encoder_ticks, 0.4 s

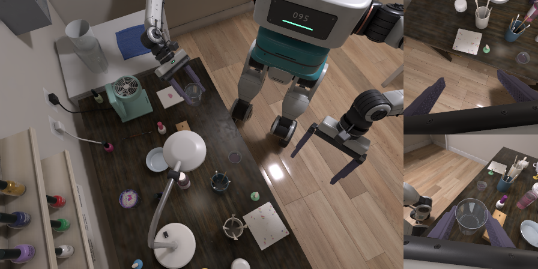R joints 80 87 -93 112 -48 52 -71, 412 -250 162, 20 74 -64, 97 -26 1, 64. L joints 112 56 -107 115 -96 70 48, 509 228 214, 40 -8 -91, -20 -98 0, 128. Torso joints 322. Base. Camera 859 44 994, -34 -22 -91, -46 89 -4
2961,3037,992,3322,1505,2637,1238,64,3327,2691,834,3359,960,2849,2599,128,322,0,0,2048

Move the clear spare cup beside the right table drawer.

2943,3005,892,3337,1524,2635,1076,62,3325,2691,832,3361,956,2846,2601,128,325,0,0,2048
